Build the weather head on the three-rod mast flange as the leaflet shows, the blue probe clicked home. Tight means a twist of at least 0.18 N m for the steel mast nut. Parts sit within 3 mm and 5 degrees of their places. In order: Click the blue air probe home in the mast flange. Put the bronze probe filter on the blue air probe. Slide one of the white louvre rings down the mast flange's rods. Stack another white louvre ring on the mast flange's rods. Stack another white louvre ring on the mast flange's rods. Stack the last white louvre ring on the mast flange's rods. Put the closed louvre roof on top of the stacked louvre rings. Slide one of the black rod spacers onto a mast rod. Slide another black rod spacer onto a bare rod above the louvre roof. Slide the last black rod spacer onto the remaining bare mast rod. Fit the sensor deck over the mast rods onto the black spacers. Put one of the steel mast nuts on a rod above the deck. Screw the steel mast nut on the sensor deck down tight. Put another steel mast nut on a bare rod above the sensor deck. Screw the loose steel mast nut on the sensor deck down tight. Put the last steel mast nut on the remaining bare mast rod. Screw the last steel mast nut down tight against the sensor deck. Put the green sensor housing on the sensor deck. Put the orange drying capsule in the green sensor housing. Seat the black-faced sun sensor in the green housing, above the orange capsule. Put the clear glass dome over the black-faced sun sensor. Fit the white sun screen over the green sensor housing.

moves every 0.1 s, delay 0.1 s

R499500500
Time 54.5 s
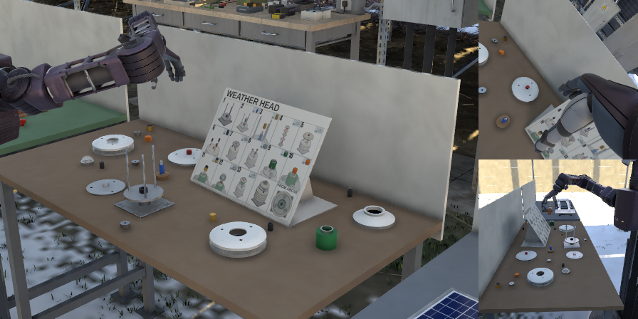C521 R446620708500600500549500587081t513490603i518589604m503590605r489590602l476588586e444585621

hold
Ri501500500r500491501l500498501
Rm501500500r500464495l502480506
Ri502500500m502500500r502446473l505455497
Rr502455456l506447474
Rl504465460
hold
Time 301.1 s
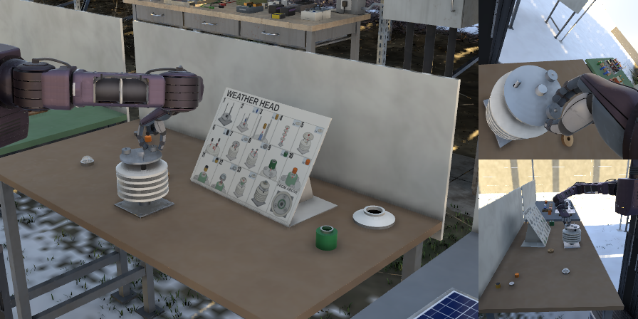C521 R440657675500600499403501526030t512518604i520561605m505561605r492534555l482533550e466599608

R499500500
hold
hold
hold
R498499501
R498499502501500501500
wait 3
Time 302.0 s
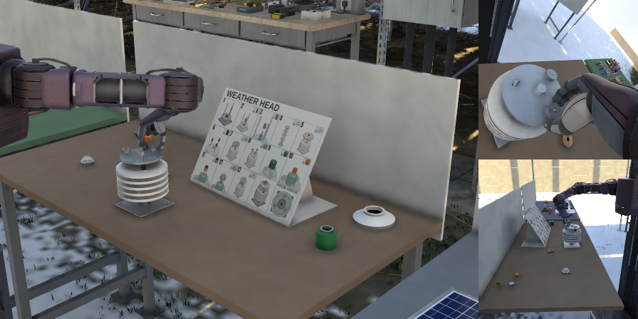C521 R440657675500600500403500526030t512518604i520561605m505561605r492534555l482533550e466600608

R498500499
hold
R498500499
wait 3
Rt500505500i500496500m500495500
hold
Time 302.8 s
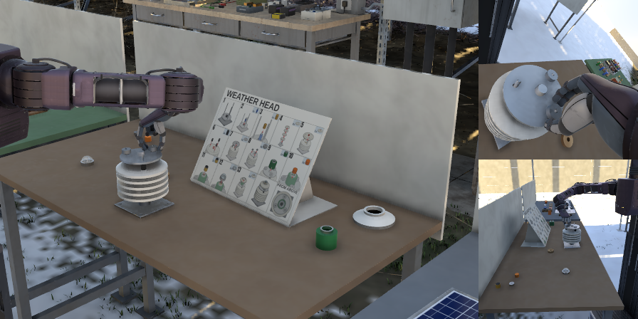C521 R440657675500600500403499526030t512518604i520561605m505561605r492534555l482533550e466600608

Rt500505500
Rt500499500i500496500m500495500
Rt500499500m500495500
Ri500496500m500495500
Ri500496501m500501500
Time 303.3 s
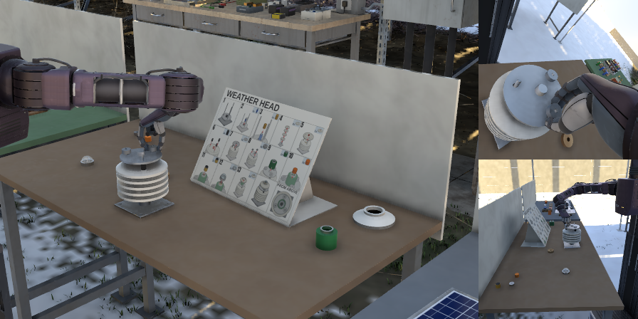C521 R440657675500600500403499526023t512520605i520556605m505555605r492534555l482533550e466600608

hold
Ri500495500
Rt501514497i499495498m500492498r500500499l500500499
Rt502522494i499491496m499488496r500500497l501500498
Rt502518495i499492497m499490497
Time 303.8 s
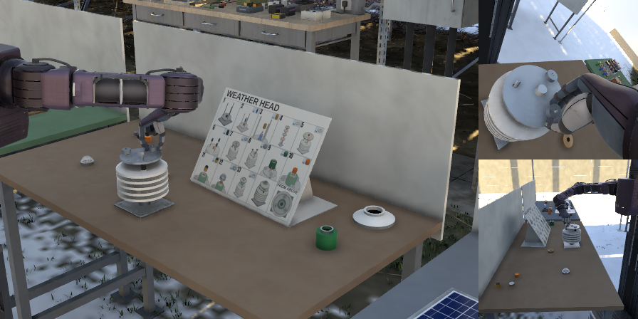C521 R440657675500600500403499526021t512520605i520552606m505555605r492534555l482533550e466600608

R499500500500504499500t502520494i499490497m499490496l501501498
R499499500500512499500t502523492i498489496m500489495r500500498l501500498
R499499500500517500500t502524491i497488495m500488494r500500498
R499499500500518500500r500500498l500500498e501495487
R499499501500519500500t505526490i497488495m500487494r500500498l500500498
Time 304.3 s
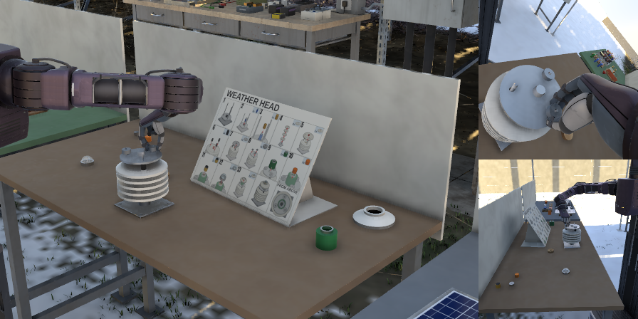C521 R440657675500600500408500540017t511523604i520552605m505553605r492534552l483533547e466600604

R499499501500519500500t507528489i498486495m499485493r500500498
R500499502500519500500t508532486i498485494m499483492r500500498l500500498
R500499501500519500500t509533484i497484493m499482491r500501498
R500499501500520500500t509533485l500501499
R500499501500520500500l500501499
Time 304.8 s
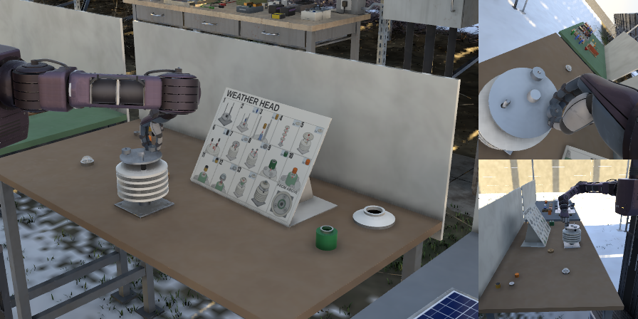C521 R440657675500600500427500568016t509524604i521551605m505553605r492534549l482533544e466598598

R500499501500515499500
R499500499500507500500t511533485r500501499l500501499
hold
Rt513533484
hold
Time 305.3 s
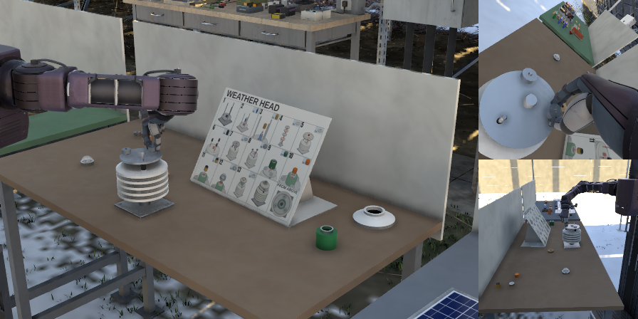C521 R440657676500600500443500582017t507523604i519552605m509553605r492535547l482534543e466597595

R500499499500504499500t514533484m495481490r499501500
R499499499500512499500
R499500499500518500500
R499500498500519500500
R499499498500515500500t514534483m494480489
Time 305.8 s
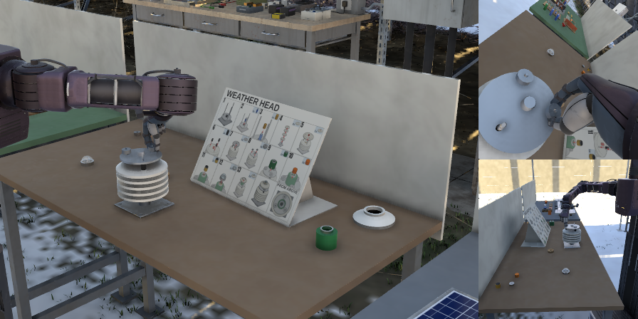C521 R440657676500600500452500588017t509523604i519552605m510553605r491536547l482535543e466597593

R499499499500508500500e500497498
hold
Rt515534483
hold
R498500499499505500500
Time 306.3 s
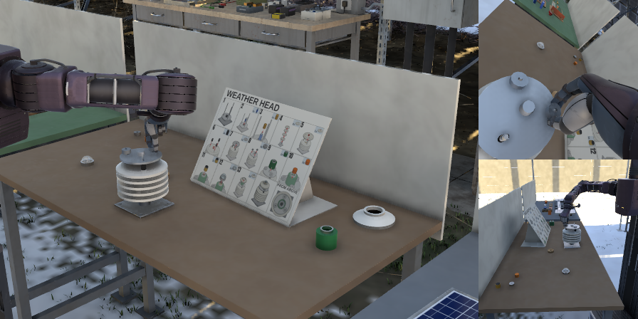C521 R440657676500600500467500594017t510523604i519553605m508553605r491536547l482535543e466596592

R497500498499512500500
R497499498500518500500
R497499498500520500500
R496499498500516500500
hold
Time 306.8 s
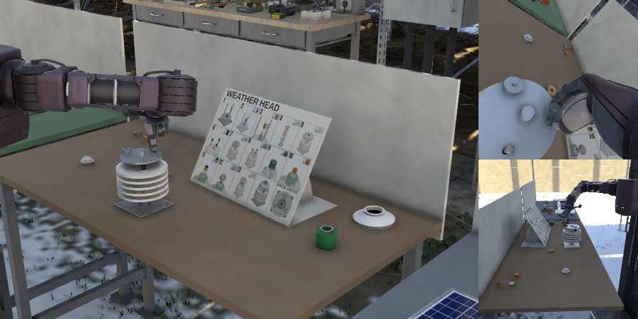C521 R440657676500600500488500599018t511523604i519553605m508553605r491536547l482535543e466597591

R497499499500503500500
hold
Rt516534483m496479489
Rt509518494i500491497m497488495
R498499500t499500500i500499500m501500500
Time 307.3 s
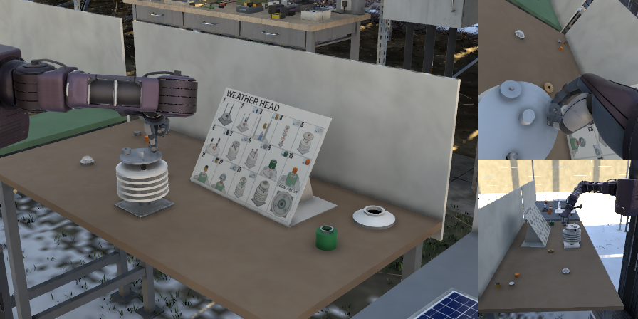C521 R440657676500600500494500600017t510523604i519553605m508553605r491536547l482535543e466597592

R497499500t499498500i500502500m502504501
R497499500t499496500i499504500m502506500
Rt502493500i499508500m501509500r500500501l500500501
Rt503494500i500507500m499509500r500500503l501498502
R499497500t503497500i501504500m498505500r500499504l500499504
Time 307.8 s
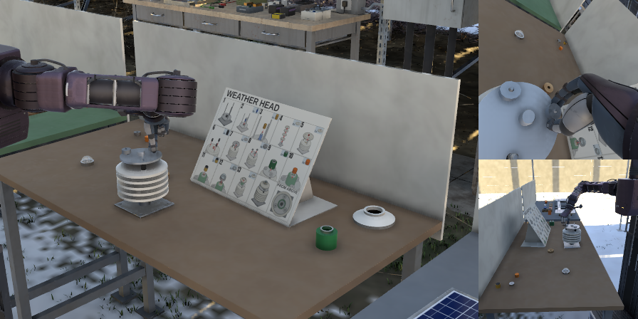C521 R440657676500600500495500600024t509519604i519556605m508556605r491536547l482535543e466597592

R499493500t502500500m498501500r501497504l500499503
R499488500t501502500r500498505
R499484500m499499500l500500501
R499487500l501500501
R499493500r500500502
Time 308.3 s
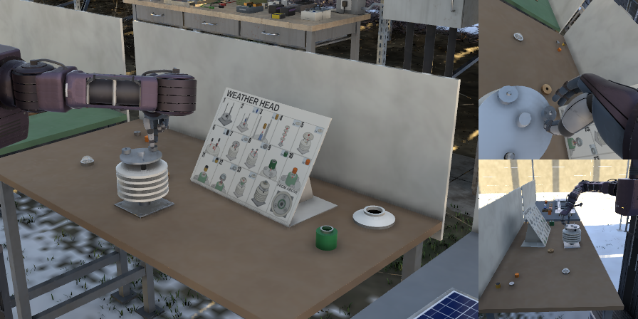C521 R440652676500600500495500600033t513517604i520562605m506562605r491533554l481533547e466596591

R499498501l500500501
Rl500500501
Rl500500501
Rl500500501
Rl500500501
hold
R499500501l501500501
hold
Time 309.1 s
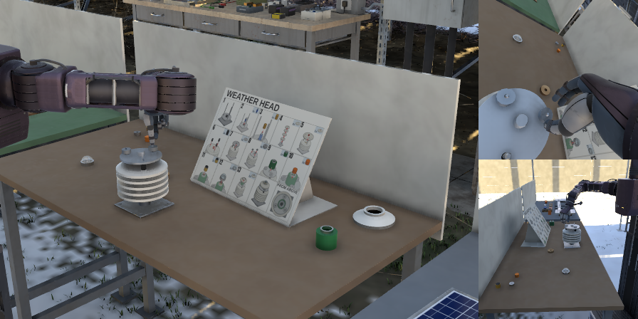C521 R440651676500600500495500600032t513517604i520562605m505562605r491533556l482533549e466596591

hold
hold
R511500505500505499500
R523500511500510499500
R533500516500514500500
R539499519501516500500e502497511
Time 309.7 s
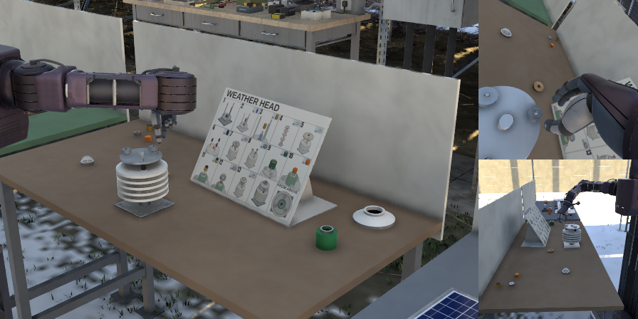C521 R447651679500600500504500600032t513517604i520562605m505562605r491533556l482533550e466596592

R540499519501517499500e501496513
R539499518501517499500
R530500514501513499500
R520499510501509499500
R510499505500505499500
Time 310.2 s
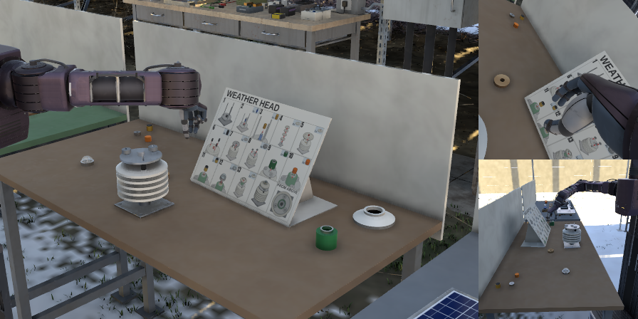C521 R466651688501600501531499595032t513517604i520562605m505562605r491533556l482533550e466595599

hold
hold
hold
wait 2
B502499506
B506498516
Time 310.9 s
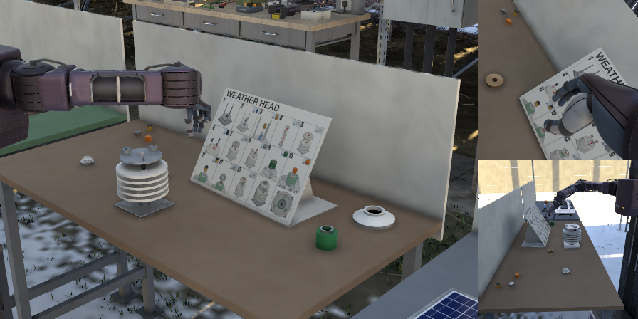C521 R468651689501600501534498594032t513517604i520562605m505562605r491533556l482533550e466595600

B511497529
B515496540
R500501503500500500500 B519494549
B522493557
R499500500 B525493565
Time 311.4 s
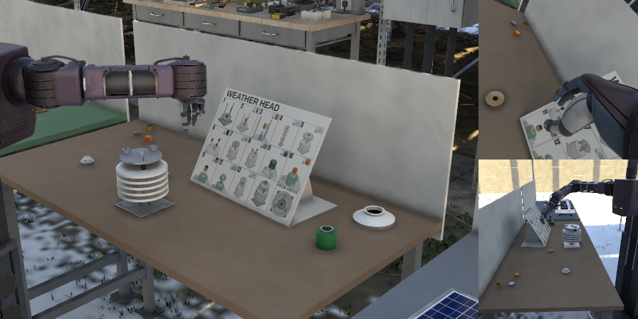C521 R461651707501600502522498597032t513517604i520562605m505562605r491533556l482533550e471595619

B528493571
B529493574
B530493577
B530492578
B529492575
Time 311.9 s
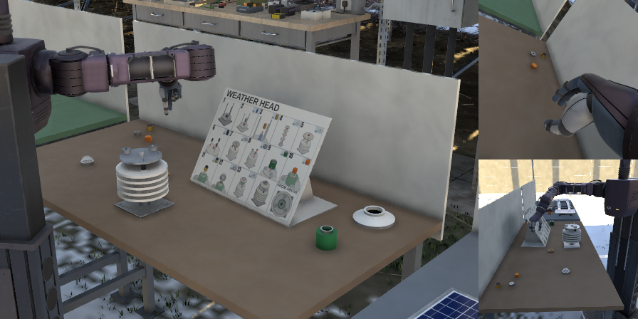C521 R440651747500600502495498600032t513517604i520562605m505562605r491533556l482533550e472595665

B527493571
B525494567
B523494560
B520494552
B516495542
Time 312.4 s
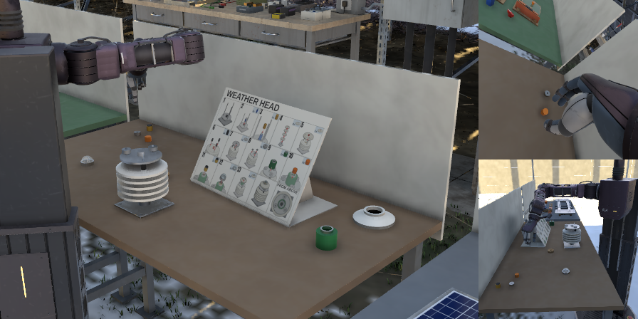C521 R412651776500600502471498596032t513517604i520562605m505562605r491533556l482533550e462595708

B512496532
B508498520
B503499509
hold
hold
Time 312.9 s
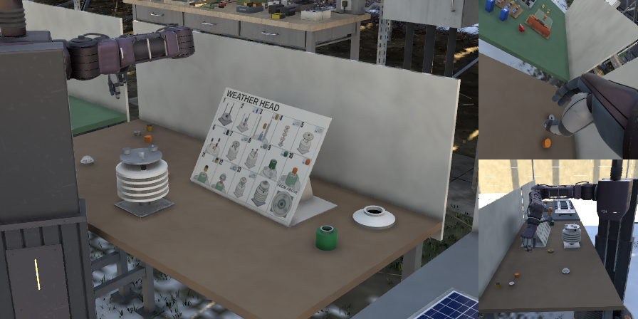C521 R394651789500600502459498591032t513517604i520562605m505562605r491533556l482533550e455595723

hold
hold
hold
hold
hold
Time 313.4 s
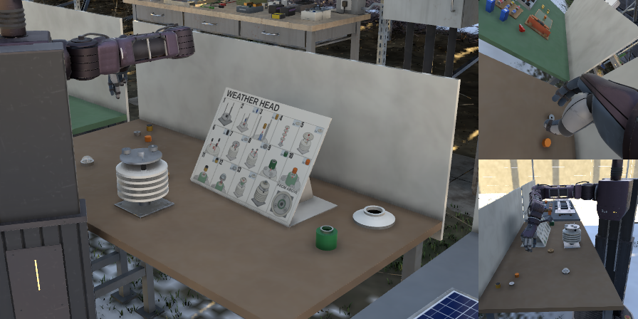C521 R395651788500600502459498591032t513517604i520562605m505562605r491533556l482533550e455595723

R503509507500503500500t500498500i500502500m500502500
R506519517500507500500
R509529526501511500500
R511535531501513500500
R513538532501514500500
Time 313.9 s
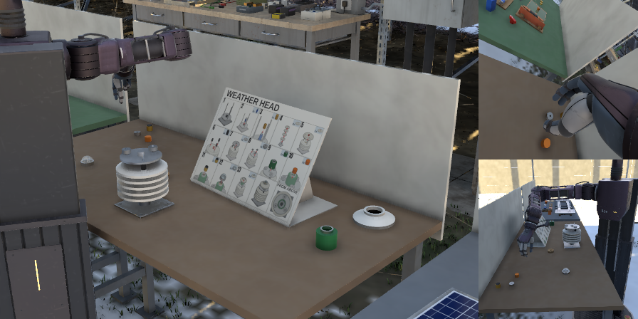C521 R397656793500600502466498594035t513516604i520563605m505563605r491533556l482533550e452598726

R513538533501514500500
R513537532501514500500
R512536531502514500500
R509531523502510500500e474518513
R505526514501506500500
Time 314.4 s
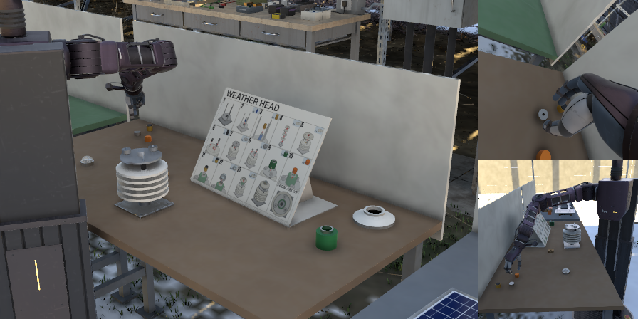C521 R404678812500600503492497600036t513515604i520563605m505564605r491533556l482533550e439609735

R502514506501503500500
hold
hold
hold
hold
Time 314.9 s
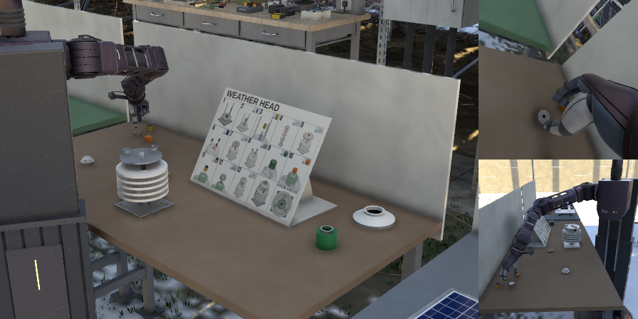C521 R406686816500600504498496600036t513515604i520563605m505564605r491533556l482533550e433613737

R499509499
R499519499500501499500
R499522499
R499518499
R499510499
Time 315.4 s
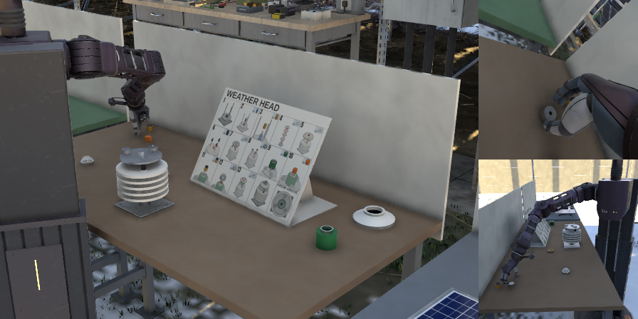C521 R406691816500600503499497600036t513515604i520563605m505564605r491533556l482533550e430617737

hold
hold
hold
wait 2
R499498498
hold
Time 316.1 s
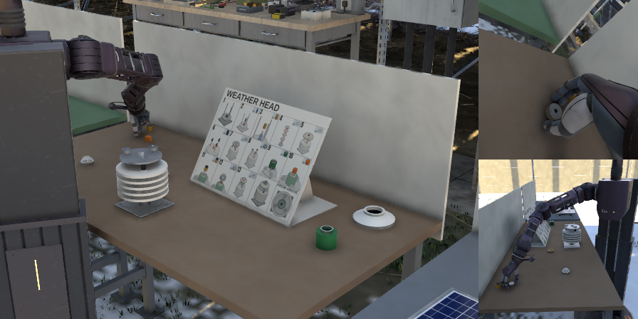C521 R406695817500600504499496600036t513515604i520563605m505564605r491533556l482533550e429619737

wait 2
Rt500505500i500495500m500495500
hold
Ri500495500m500495500
Rt500504500i500495500m500495500
Rt500504500i500495500m500495500
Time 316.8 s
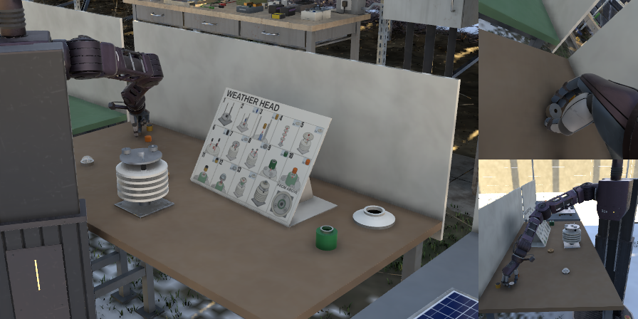C521 R405695816500600504499496600027t513519604i520559605m505559605r491533556l482533550e429618737

Ri500495500m500495500
Rt500499500i500494500m500495500
Rt500503499i500498499m500499499r500500499
Rt501509498i499497499m500498499r500500498l500500499
Rt501515496i499497498m500497498r500500497l500500498
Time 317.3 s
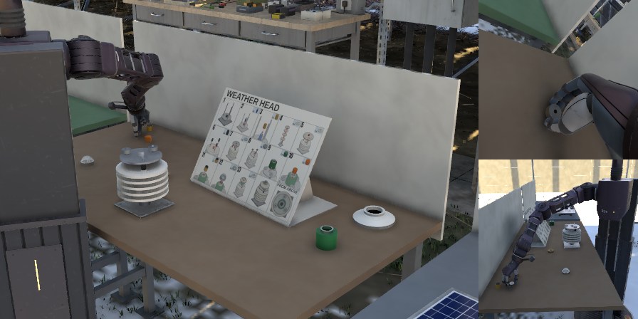C521 R405695816500600504499496600021t513520604i520554605m505554605r491533556l482533550e429618737

R499492497t501513497
R499481495500502500500i499494498m500494498r500500497l501500498
R500467492500505500500l501500498
R500455488500506500500r500500498e524473494
R499447486500507500500r500500498l500500498e524470493
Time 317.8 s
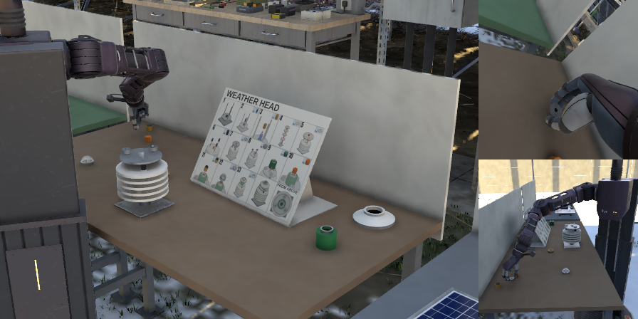C521 R405688815501600504502496600019t513523604i520555605m506555605r492533552l483533547e434614736

R499446485500507500500e521472493
R499446486500507500500r500500498l500500498
R499445486499507500500
R499447487499507500500
R499452488500506500500r500501498l500501499
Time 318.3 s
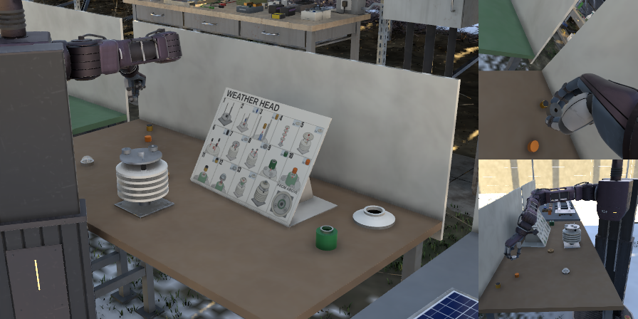C521 R406657807501600504516496599019t513523604i520555605m506555605r492533549l482533544e445600732

R499462490500505500500
R499473493499504500500
R499485495
hold
R499498499
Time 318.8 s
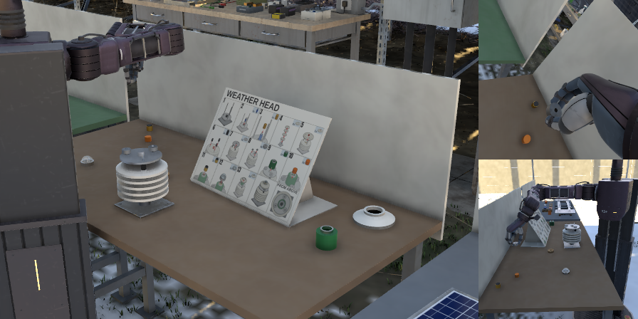C521 R406642804501600503523496597019t513523604i520555605m506555605r492534548l482534543e447594730

hold
hold
B498501497
B493505489
B485511478
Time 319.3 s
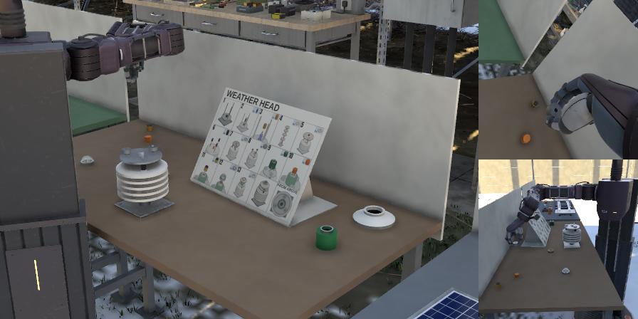C521 R406642803501600503524497597019t513523604i520555605m506555605r492534548l482534543e447594730

B477518466
B471523456
B465528446
B460532439
B456536432
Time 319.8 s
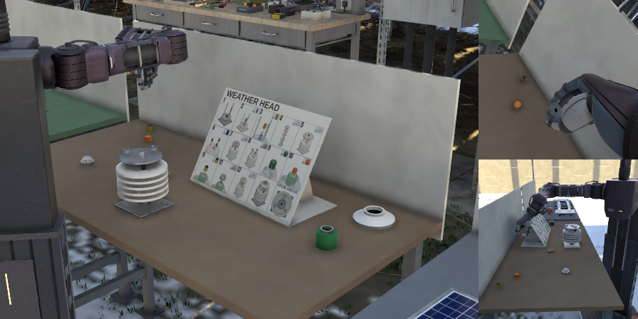C521 R423642777502600503539497592019t513523604i520555605m506555605r492534548l482534543e452594703

B454538427
B452540423
B451541423
B450541423
B453539426
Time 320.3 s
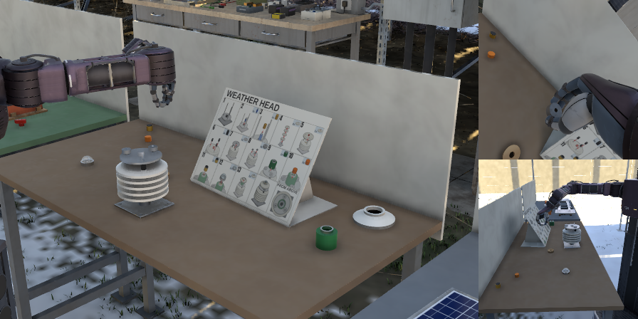C521 R441642731502600502561497579019t513523604i520555605m506555605r492534548l482534543e448594647

B456537430
B459534436
B463530443
B469524452
B476519463
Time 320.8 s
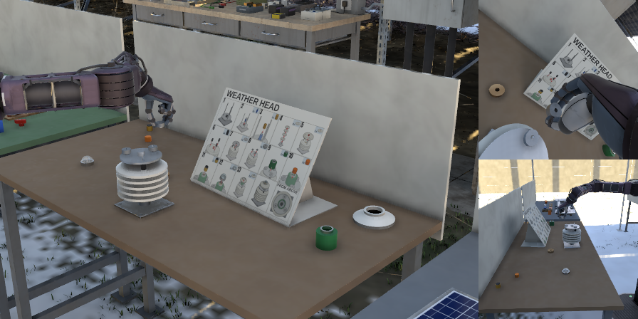C521 R445642678503600502580496560019t513523604i520555605m506555605r492534548l482534543e432594599

B483513473
B490508484
hold
hold
hold
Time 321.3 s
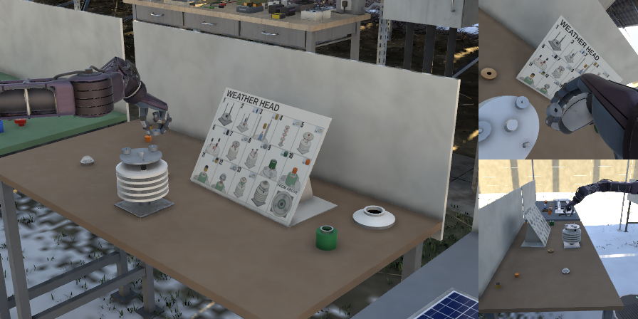C521 R444642665503600502584497554019t513523604i520555605m506555605r492534548l482534543e423594583

hold
hold
R490502493500506499500
R483508487500512499500e500500497
R480511484499514500500
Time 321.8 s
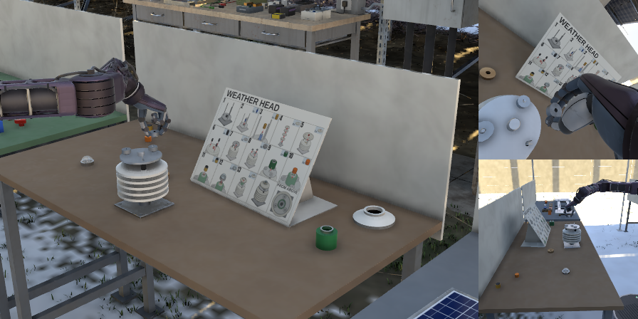C521 R442643663504600501587496549019t513523604i520555605m506555605r492534548l482534543e423594583

R480511485499514500500
R484513488499511500500
R490514493500506499500
R496509497
R498503499499501500500
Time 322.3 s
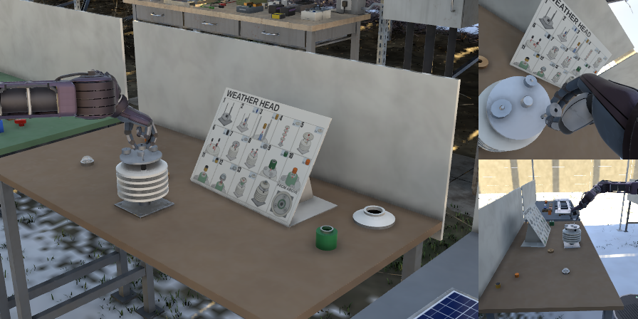C521 R435650657504600500595496532019t513523604i520555605m506555605r492534548l482534543e423595583

hold
hold
R500502501
R501505502
R500507501
